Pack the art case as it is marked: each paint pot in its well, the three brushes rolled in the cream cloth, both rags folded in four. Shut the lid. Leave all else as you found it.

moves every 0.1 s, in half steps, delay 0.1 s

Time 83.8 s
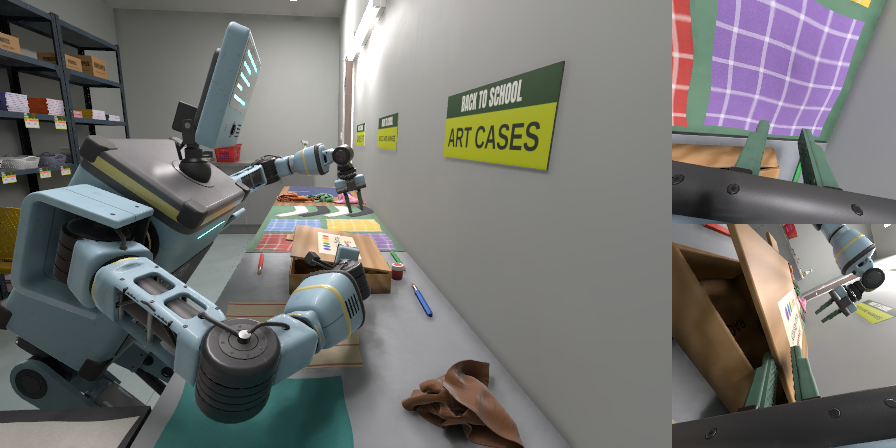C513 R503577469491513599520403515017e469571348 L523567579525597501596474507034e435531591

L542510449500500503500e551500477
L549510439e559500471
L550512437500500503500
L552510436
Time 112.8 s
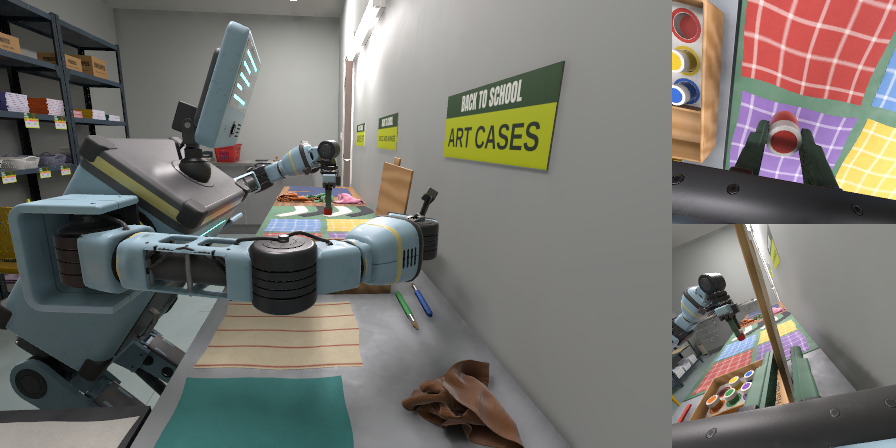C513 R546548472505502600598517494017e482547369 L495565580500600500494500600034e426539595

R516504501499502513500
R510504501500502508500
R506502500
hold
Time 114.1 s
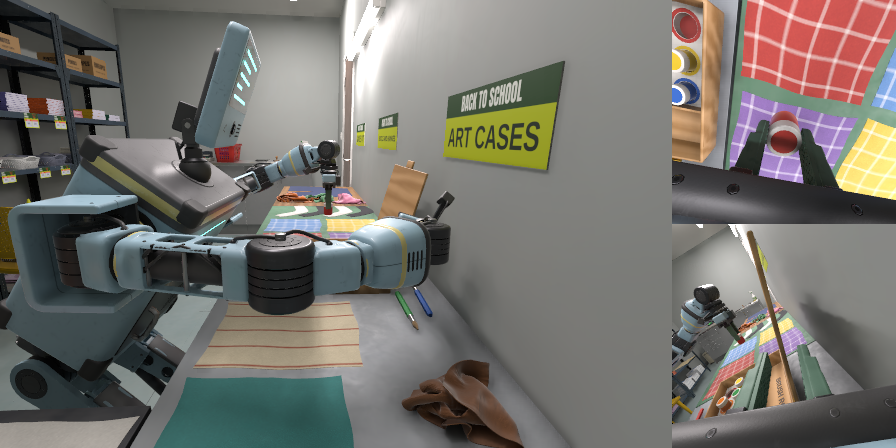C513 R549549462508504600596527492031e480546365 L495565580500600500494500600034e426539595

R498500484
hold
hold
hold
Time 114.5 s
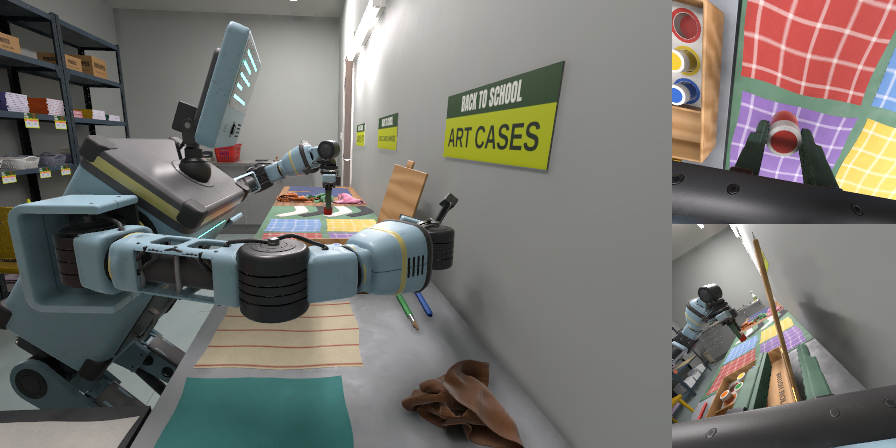C513 R549549457507504600596527492031e479546361 L495565580500600500494500600034e426539595

L494502486
L487504468
L480506446
L472508431
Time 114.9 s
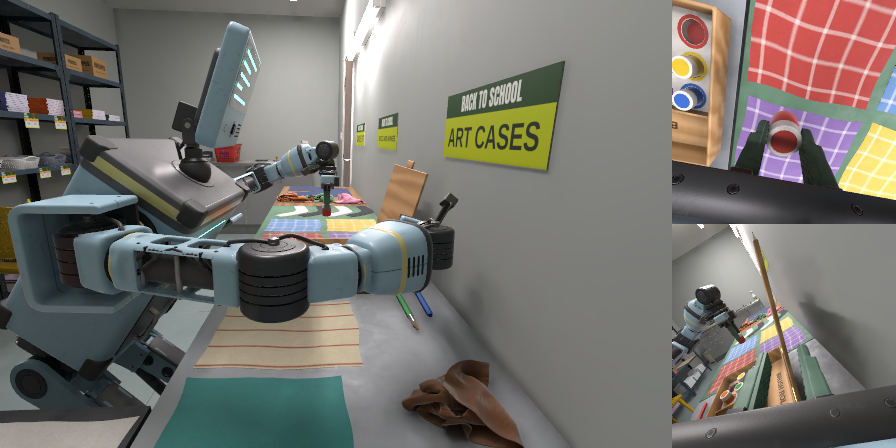C513 R549549457507504600596527492031e479546361 L493565576500600500494500600034e425540596

L467510423
L467512420
L468512421
L468510421500500500500
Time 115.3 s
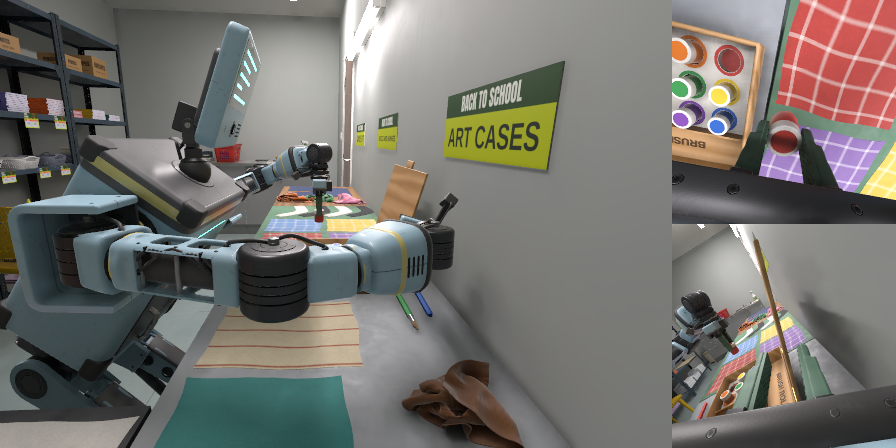C513 R549549457507504600596527492031e479546361 L486568558500600500494500600034e425540596

L469510420
L469512420e517482494
L471518427e521484493
L475526439e520494494
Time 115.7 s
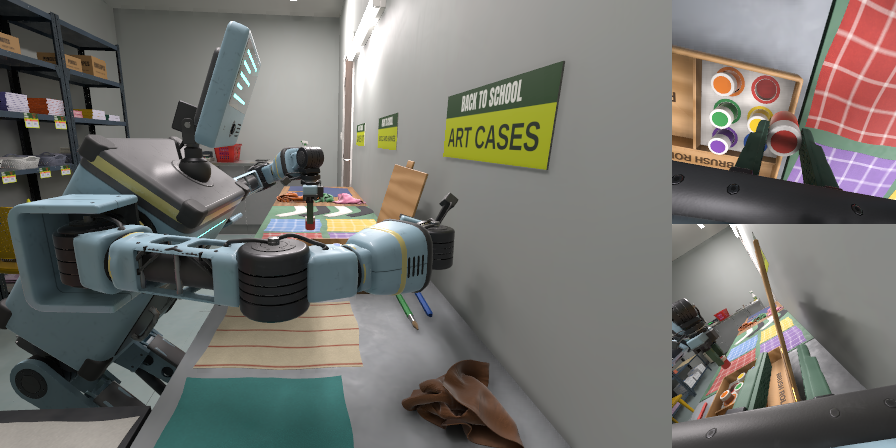C513 R549549457507504600596527492031e479546361 L479570541500600500494500600034e428538595

R500500500 L484550462e510508498
L494564483e497512503
L499558496
L500540500
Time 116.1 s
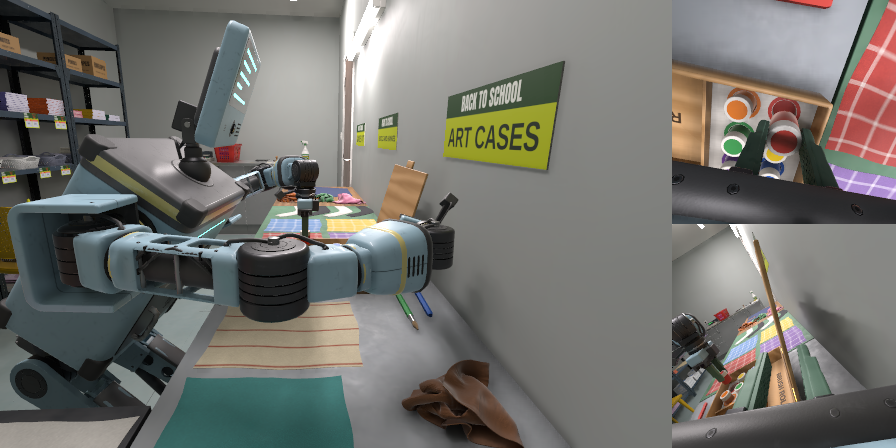C513 R549549457507504600596527492031e479546361 L477581533500600500494500600034e431538594

L500520500
hold
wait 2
L500502500
L501506501
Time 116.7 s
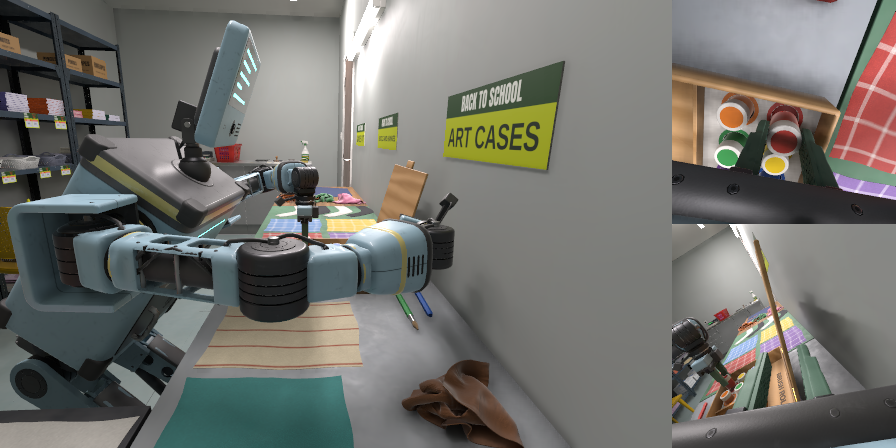C513 R549549457507504600596527492031e479546361 L476585533500600500494500600034e430540594

L500508500
L500510500
L499510501
L499510501
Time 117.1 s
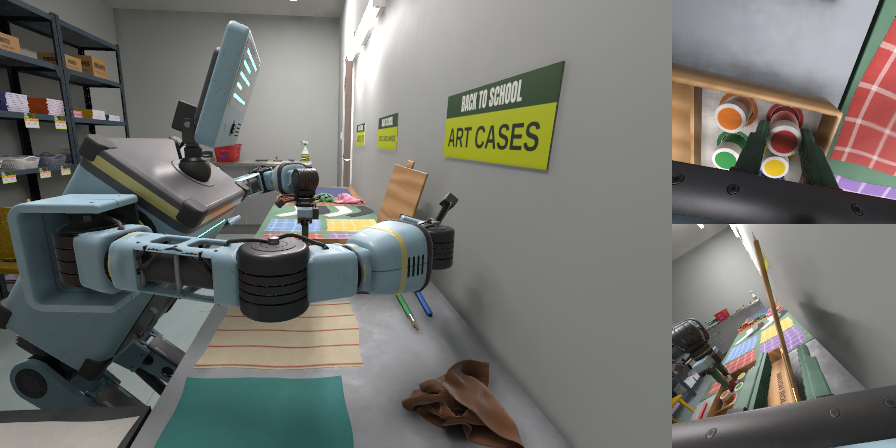C513 R549549457507504600596527492031e479546361 L477587533500600500494500600034e430540594

L500512500
L500510500
L500508500
L500508500
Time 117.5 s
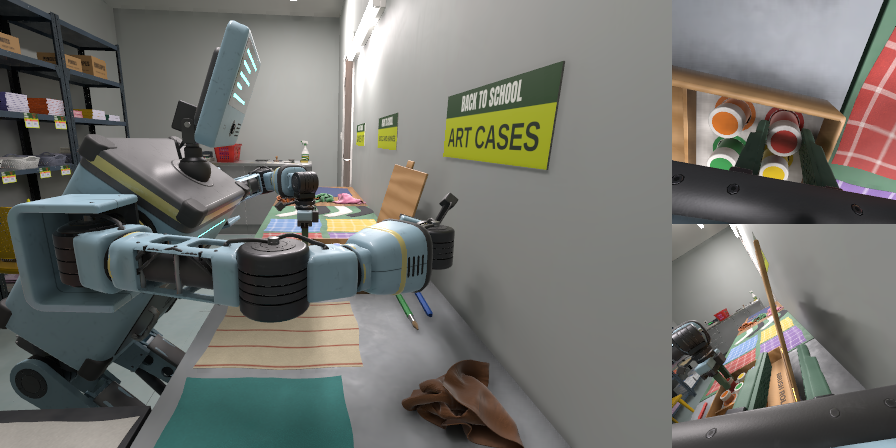C513 R549549457507504600596527492031e479546361 L476590534500600500494500600034e429541595

L500508500
L500508500
L500508500
L500508500
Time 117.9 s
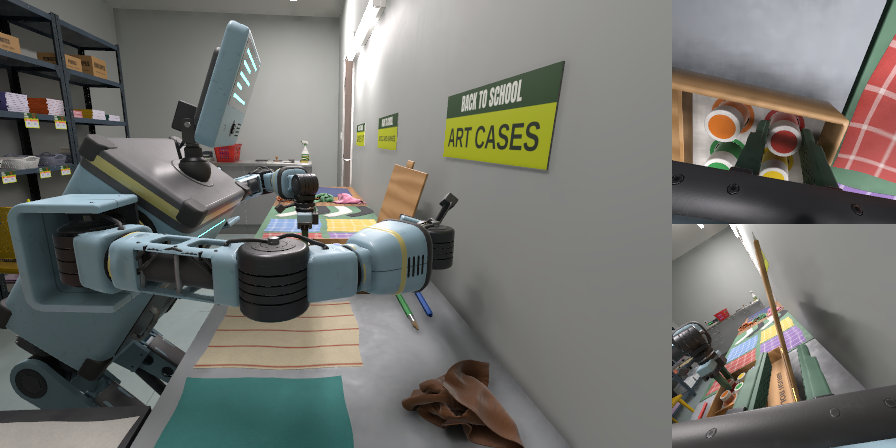C513 R549549457507504600596527492031e479546361 L476591534500600500494500600034e429542595

L500508500
L500500500
hold
hold
hold
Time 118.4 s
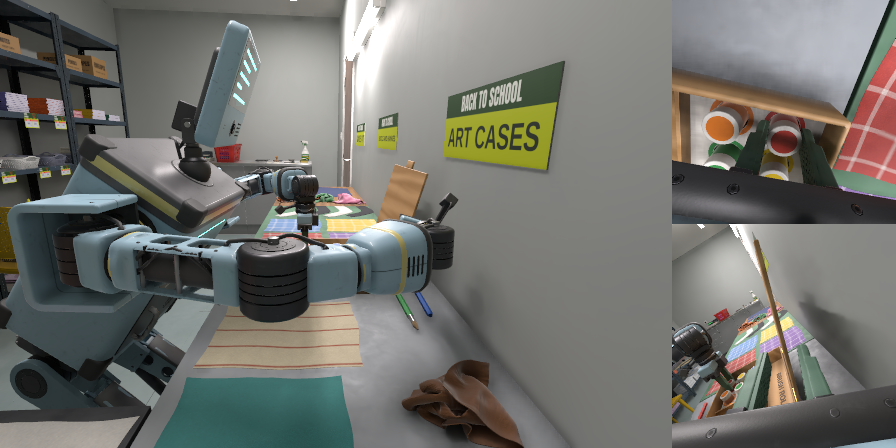C513 R549549457507504600596527492031e479546361 L476592534500600500494500600034e429542595

hold
hold
L500500500500500500511
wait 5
L500488500
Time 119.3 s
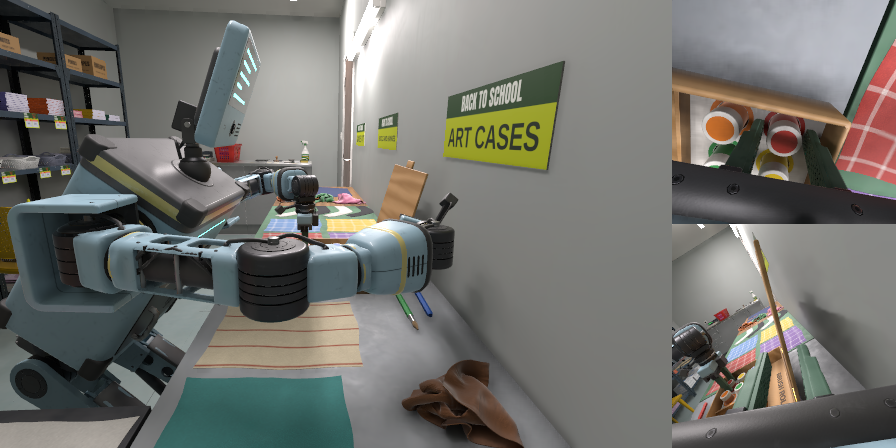C513 R549549457507504600596527492031e479546361 L476592534500600500494500600045e429542595

L500472500
L500450500
L500436500
L500428500
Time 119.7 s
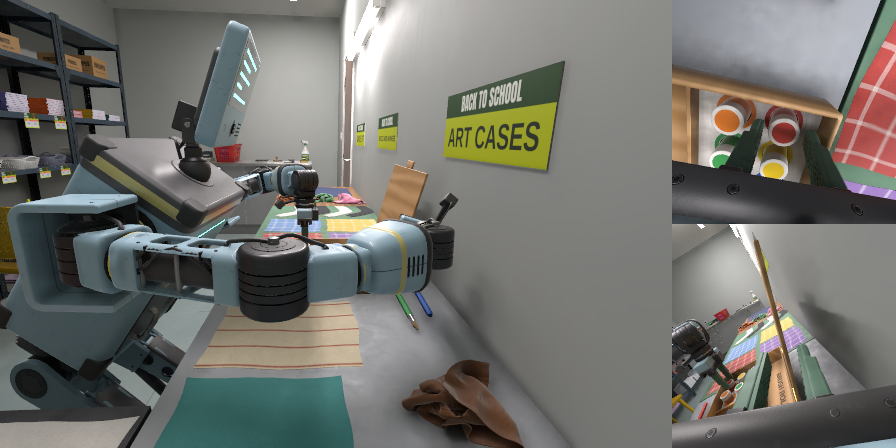C513 R549549457507504600596527492031e479546361 L476586534500600500494500600045e430540594

L500430500
L500446500
L500466500
L500484500
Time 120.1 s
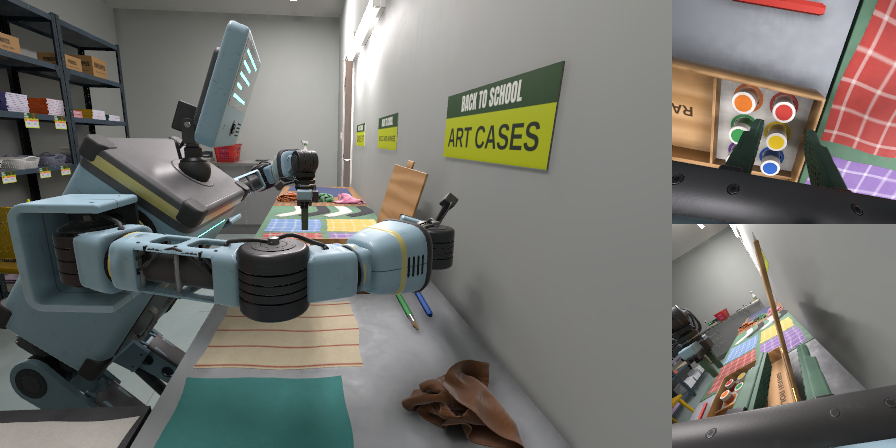C513 R549549457507504600596527492031e479546361 L476571534500600500494500600045e432537593

hold
hold
hold
hold
Re500522500
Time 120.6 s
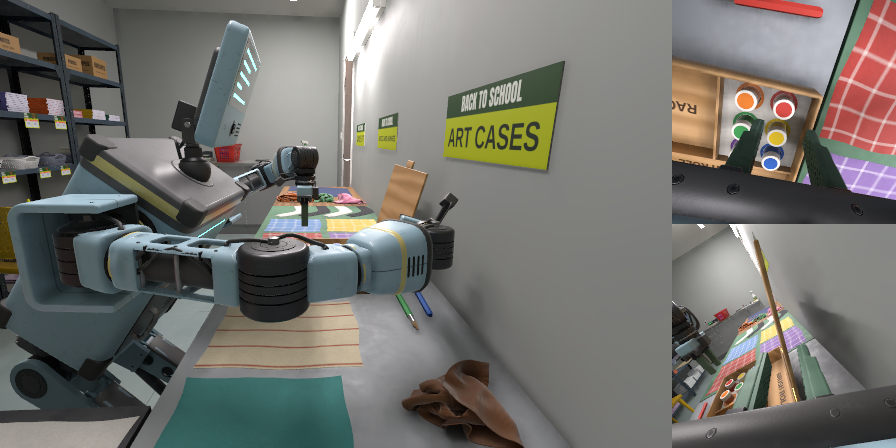C513 R549549457507504600596527492031e479546361 L476569534500600500494500600045e432536593

Re499540501
R500502500e500536503
Re500532506
Re500536508
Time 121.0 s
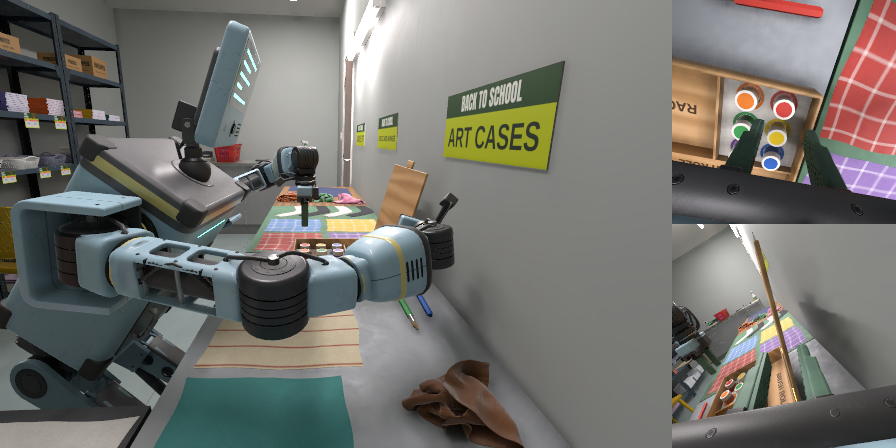C513 R549549457507504600596527492031e479552361 L476570534500600500494500600045e432536593

R500500500e499536510
Re499536513
R500502500e500534514
Re500534517
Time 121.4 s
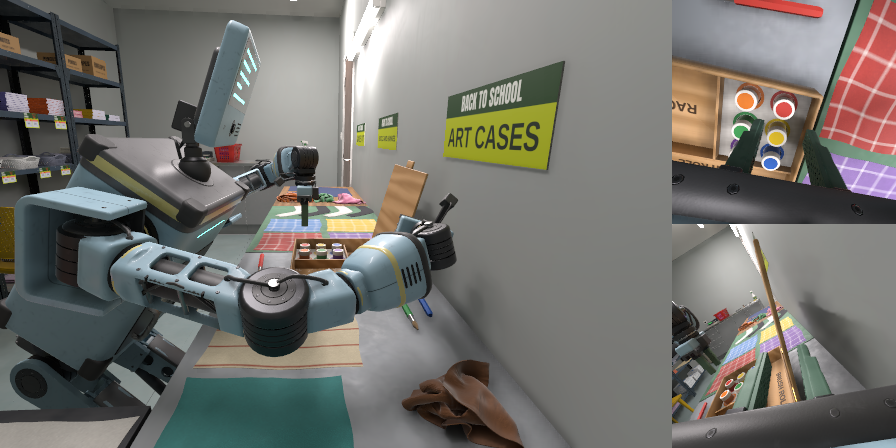C513 R549548457507503600596527492031e479560364 L476569534500600500494500600045e432536593

Re499534518
Re499532521
R499502501499500501500e499532524
Re497530525
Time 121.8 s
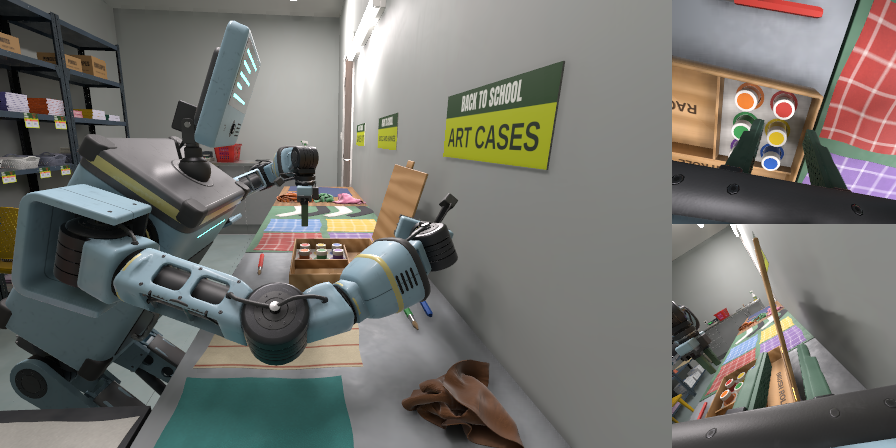C513 R549549457507503600596527492031e478567368 L476569534500600500494500600045e432536593

R501502499500502503500
R500502497501506507500
R501504493499512513500
R500508492499516518500e488518475
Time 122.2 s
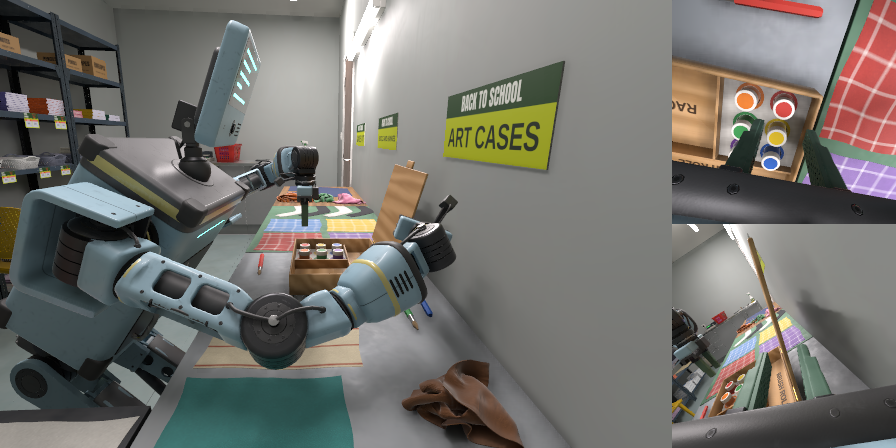C513 R549549456510504599594531489031e478571370 L476569534500600500494500600045e432536593

R500508489500518520500e486520472
R498510487499520521500e485510466
R498508487497520523500e487498462
R498510487500520523500e487494462
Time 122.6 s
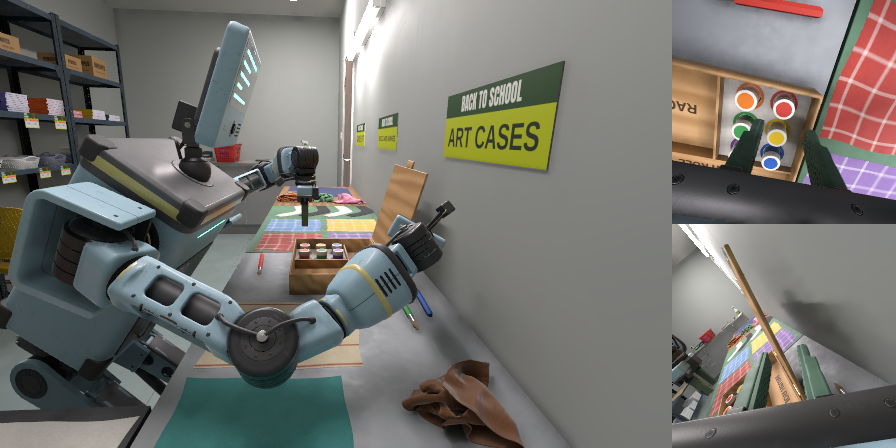C513 R548551454524508597586545475031e475574363 L476569534500600500494500600045e432536593

R498510487500520523500
R498510487499520524500
R500510486499520524500
R500510486499520521500
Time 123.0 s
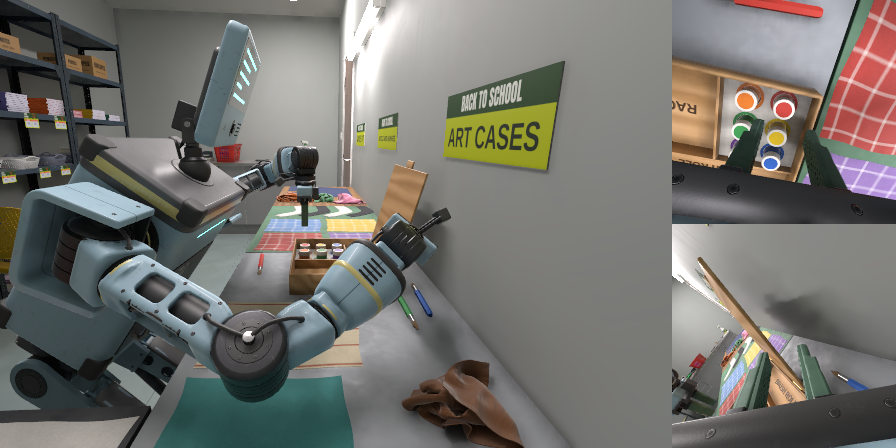C513 R548553451536514592572559463031e472572355 L476569534500600500494500600045e432536593

R498510487499520521500
R498512487499520524500
R498510484499520524500
R498510484499520524500
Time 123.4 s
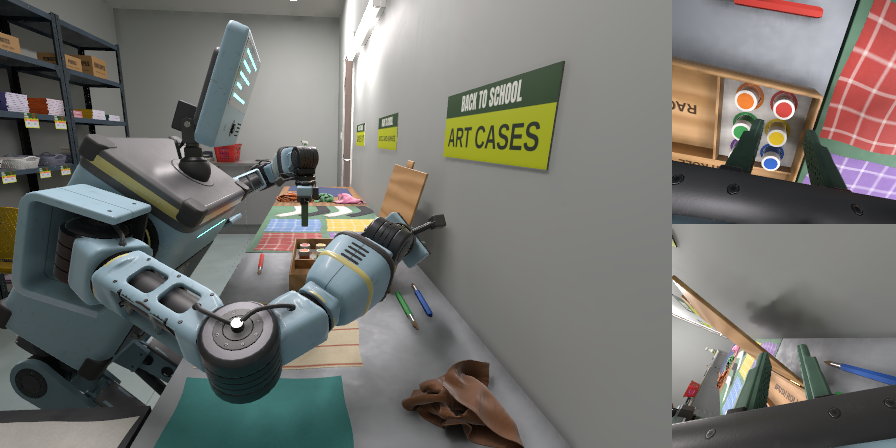C513 R548556448547522586554569453031e471565348 L476569534500600500494500600045e432536593

R497510486500520523500
R497512486500522523500
R497512486499522524500
R497512486499520524500
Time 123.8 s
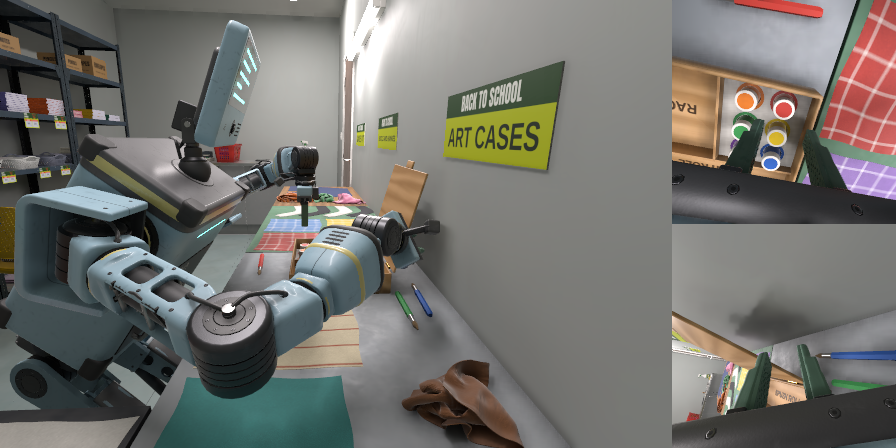C513 R547558445555531578534577446031e470560344 L476569534500600500494500600045e432536593

R497510486499520524500
R496512487499520524500
R496512487500520523500
R494512486500520523500
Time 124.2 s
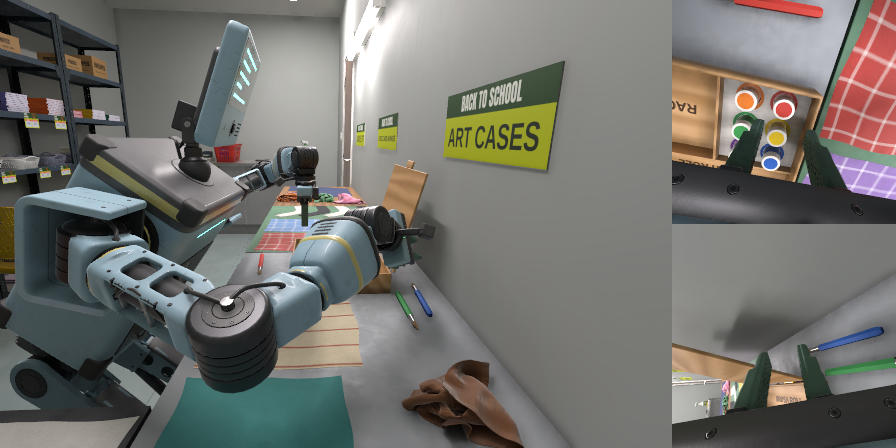C513 R546561442559542569511580442031e470558344 L476569534500600500494500600045e432536593

R494510486497520523500e504482501
R494510486497520523500e504478501
R494512486500520523500e504486504
R494512486500520523500
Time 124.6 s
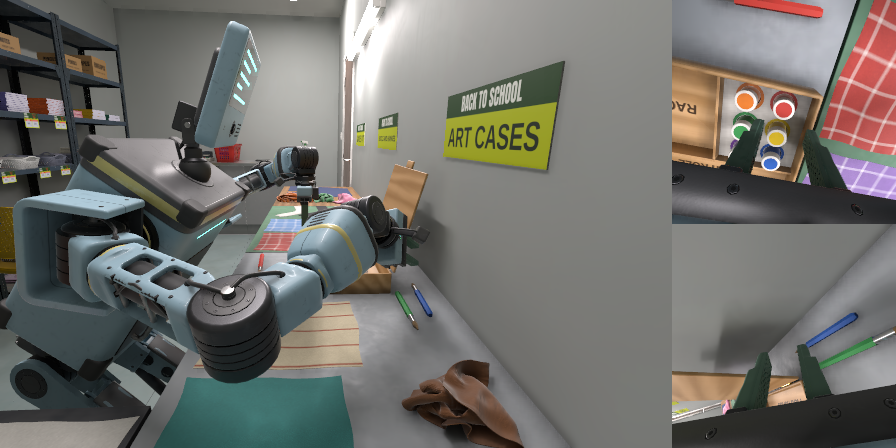C513 R545563439561553559488580441031e470555344 L476569534500600500494500600045e432536593

R494512486497518523500
R493510487497518523500
R494512489500520523500
R496516490500520523500
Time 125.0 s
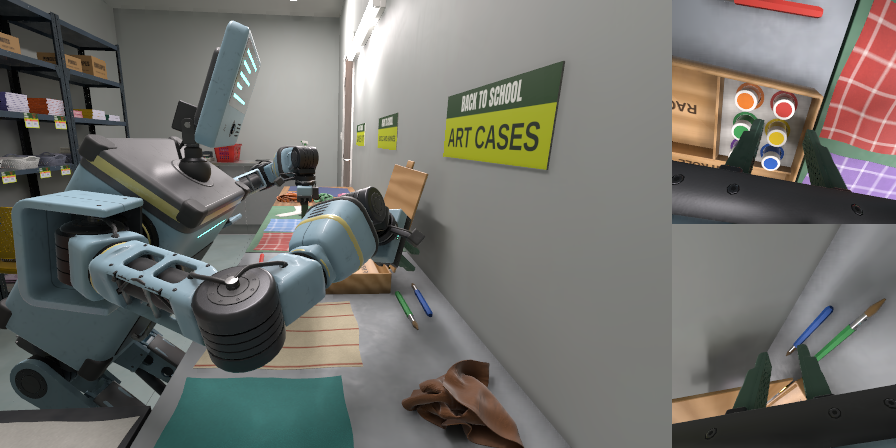C513 R544566436559564550466575444031e472552346 L476569534500600500494500600045e432536593

R497518494499520524500
R500520500497520523500
R501522504499520521500
R501524507500520523500
